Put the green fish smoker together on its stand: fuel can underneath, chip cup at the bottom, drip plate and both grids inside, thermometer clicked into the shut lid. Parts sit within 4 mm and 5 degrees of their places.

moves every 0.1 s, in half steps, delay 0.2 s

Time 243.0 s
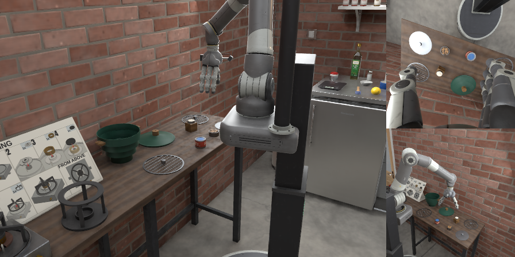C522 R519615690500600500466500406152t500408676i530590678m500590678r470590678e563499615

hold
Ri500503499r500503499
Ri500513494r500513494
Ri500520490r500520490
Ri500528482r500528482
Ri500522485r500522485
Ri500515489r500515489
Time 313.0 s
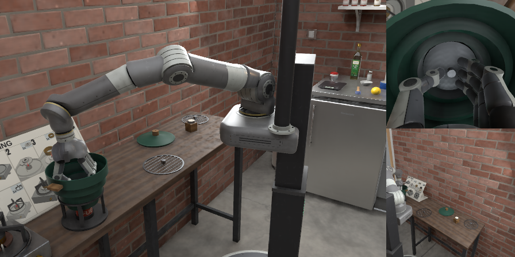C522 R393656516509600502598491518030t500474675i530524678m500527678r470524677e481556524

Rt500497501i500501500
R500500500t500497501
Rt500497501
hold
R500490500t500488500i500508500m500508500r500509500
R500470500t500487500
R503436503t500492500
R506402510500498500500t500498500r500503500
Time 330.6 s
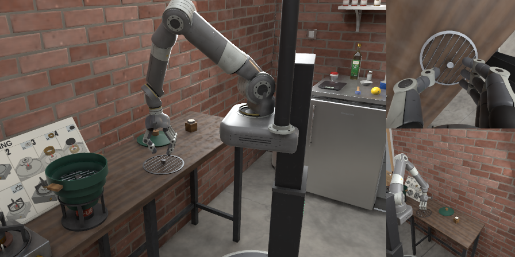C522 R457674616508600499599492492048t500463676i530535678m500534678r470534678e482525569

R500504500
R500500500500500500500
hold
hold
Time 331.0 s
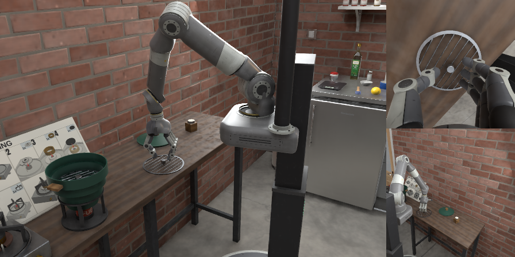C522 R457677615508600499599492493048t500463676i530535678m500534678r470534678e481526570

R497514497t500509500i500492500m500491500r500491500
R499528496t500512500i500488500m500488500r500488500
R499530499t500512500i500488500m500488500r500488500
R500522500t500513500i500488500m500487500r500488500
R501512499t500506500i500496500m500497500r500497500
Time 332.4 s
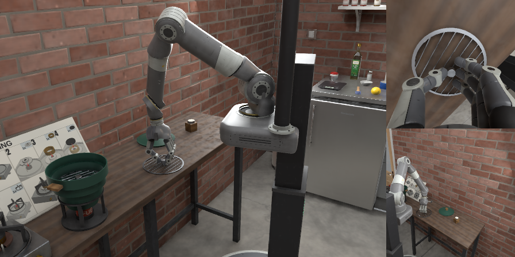C522 R456682615508600499599492493017t500481674i530517677m500521678r470515677e478529570

R500470500i500499500m500491498
R500480500r500499500
R500490500
Ri500499500m500491497
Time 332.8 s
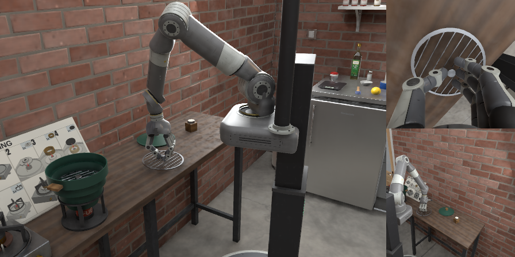C522 R457677615507600500599492493017t500481674i530516677m500521678r470515677e481526569

hold
R499500501
R499496501
R500478500
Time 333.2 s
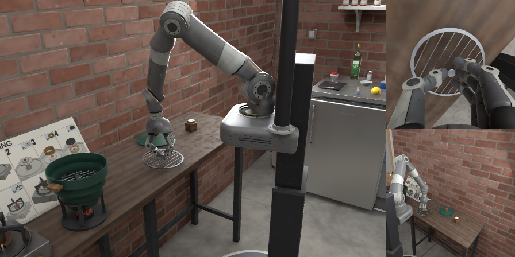C522 R457675615508600499599492493017t500481674i530515677m500521679r470514676e482525569

R500456497
R496428493
R491406487
R484400476499498499500
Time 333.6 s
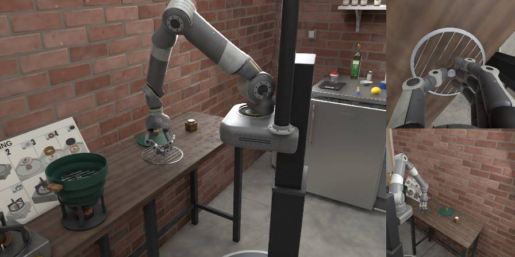C522 R456669615507600499599493493017t500481674i530515677m500521679r470514676e485522567

R479402468499496499500
R473408457500496497500
R465416445500496497500
R457428437499496499500t500505499m500490497
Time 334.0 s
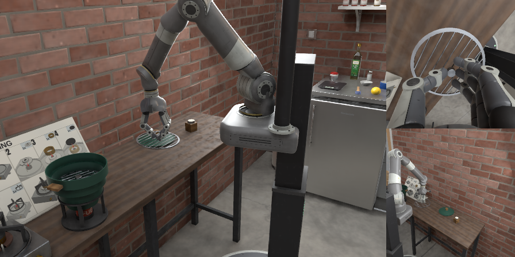C522 R453647609507600499600493494017t500481674i530515677m500521679r470514676e498511561

R452438428500494500500
R448450420500494497500
R445460417499494499500
R443472414499492499500
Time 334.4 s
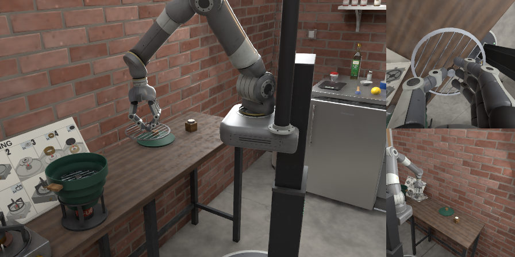C522 R442630592508600500600492499017t500481675i530515677m500520679r470514676e509506553

R444480413499492499500t500507498i500499500m500490497r500499500
R443486412500494500500
R442490410499494501500
R442492410497492500500
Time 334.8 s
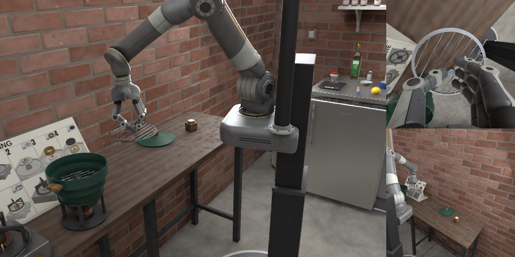C522 R431625575509600500600491503016t500481675i530514677m500521679r470513676e507509548

R441490413499492501500
R443492412499494501500i500499500m500488496r500499500
R444492410499494501500
R443494412499492501500
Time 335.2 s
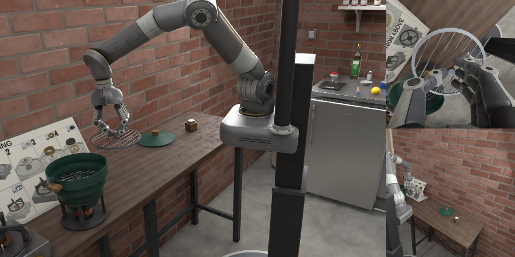C522 R418623555509600500599491509016t500481675i530514676m500521679r470513676e502516540

R443494414499492501500
R441496413497494500500
R443498414497494500500
R447504419499494501500
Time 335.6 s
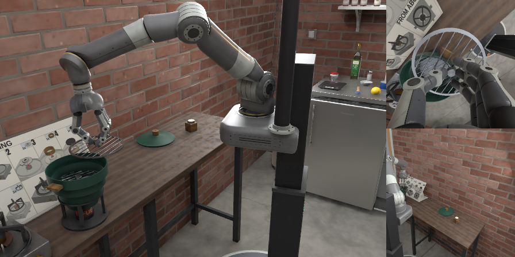C522 R403622532509600500598491515016t500481675i530513676m500520679r470512676e493529533

R455510431499494501500
R473518457
R488520487
R497512500
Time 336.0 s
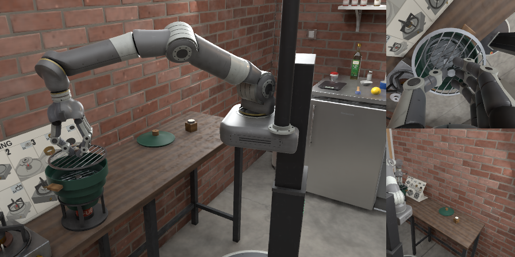C522 R394624518510600501598490519016t500481675i530513676m500520679r470512676e485539531

hold
hold
hold
R499510499
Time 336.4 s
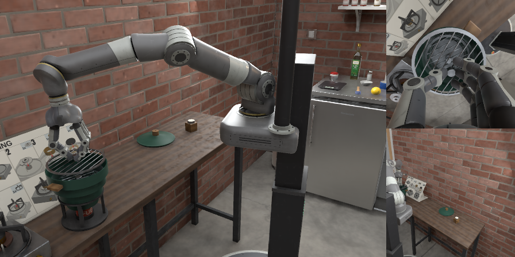C522 R394626517509600500598491519016t500481675i530513676m500520679r470512676e484542530

R497522497
R499530499
R500534500
R501534501
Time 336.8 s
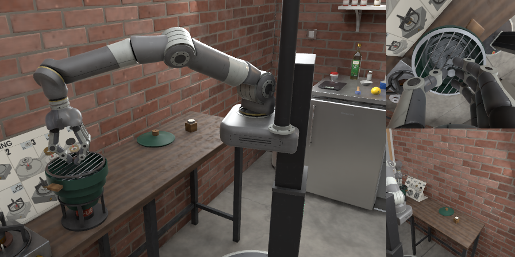C522 R393629516509600500598491519016t500481675i530513676m500520679r470512676e483543530

R500530500
R500524500
R501516501
R501506501
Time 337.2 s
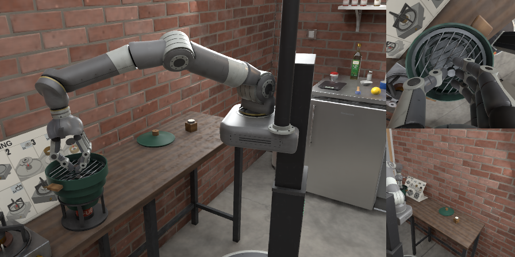C522 R393637516509600500598491519016t500481675i530513676m500520679r470512676e482546529

hold
R500502500
hold
Rt500505499m500491497
Rt500502499m500497499
Rt500499500i500501500m500501500r500501500
Rt500498500i500503500m500502500r500503500
Rt500496500i500504500m500503500r500504500
R500502500t500495500i500505500m500504500r500505500
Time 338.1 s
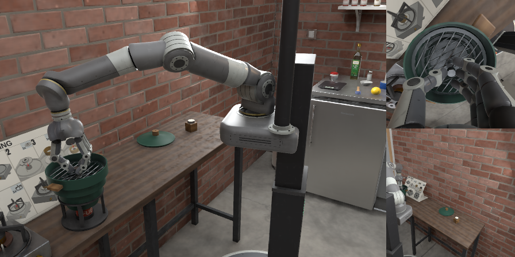C522 R393638516509600500598491519019t500480675i530514676m500522679r470513676e482546529

Rt500492500i500510501m500506499r500510501
Ri500509501m500503499r500510501
Rt500493500i500508501r500508501
Rt500497500i500504501r500505501
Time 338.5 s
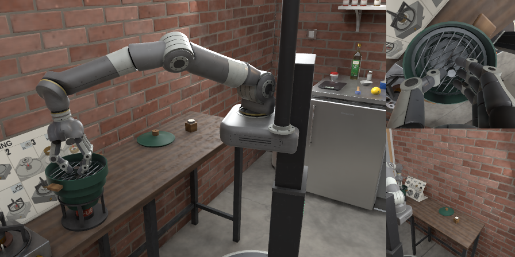C522 R393638516509600500598491519030t500473676i530522677m500527678r470522677e482547529

Rt500499500
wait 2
R501478501t500492500i500510500m500509500r500510500
R502458506t500483500i500518500m500517500r500518500
R510442529i500517500m500516500r500517500
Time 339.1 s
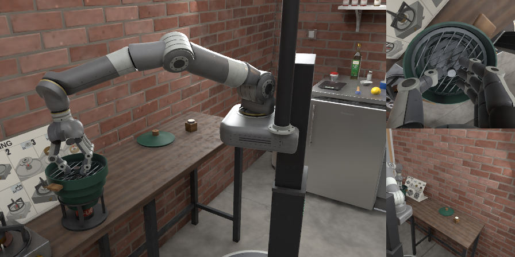C522 R393638516509600500598491519033t500471676i530526678m500527678r470526678e482547529

R516442558t500488500m500511500
R522462582
R527486599
R528502604
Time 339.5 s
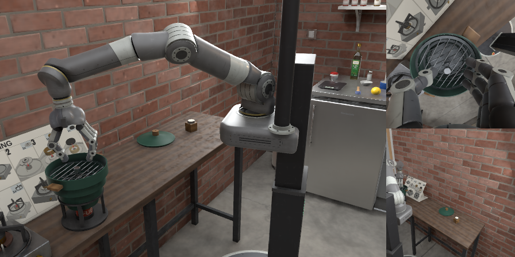C522 R395627523509600500598491519063t500456676i530543678m500543678r470543678e485539532

R529508602
R529514602
R529516602503500500500
R529518602
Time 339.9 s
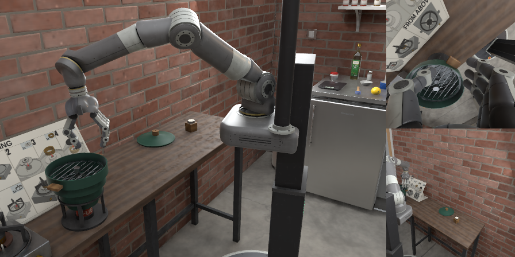C522 R402627548509600499598492519067t500454676i530544678m500544678r470544678e489527540

R528518601
R526518602
R528520601
R528520601
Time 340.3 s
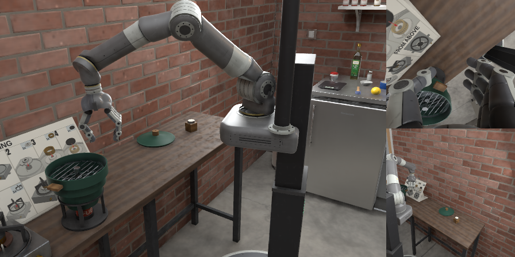C522 R408631571509600500598492519067t500454676i530544678m500544678r470544678e489523547

R528520601
R531520601
R529520602
R528520601
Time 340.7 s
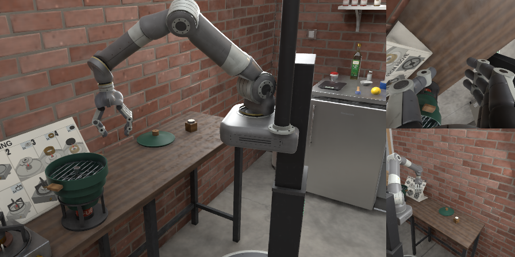C522 R413635590509600500598491519068t500454676i530544678m500544678r470544678e488522554

R529520600
R528520601501500501500
R528520601
R528520601
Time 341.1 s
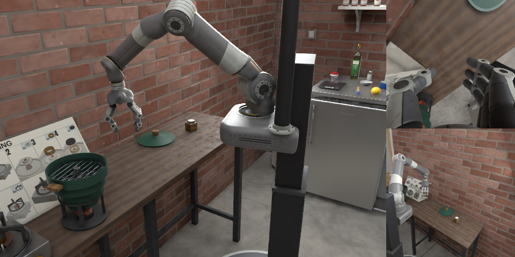C522 R421641616509600501598491519068t500454676i530544678m500544678r470544678e484523567

R528520601
R528520601
R528520601
R529524600
